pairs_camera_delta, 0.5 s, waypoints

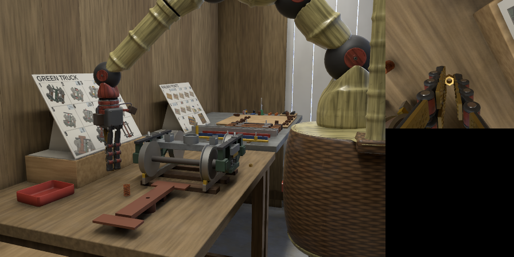R -258 111 1158, 1 99 16, -63 -12 76, 11. Base. Camera 364, -1 -99 -16

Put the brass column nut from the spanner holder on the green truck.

position x=+49 y=-128 z=+18 rotation rx=-0.7 ry=-31.4 rz=-4.9 grip=-4 | base forward=+0 left=+0 turn_left=+0.0
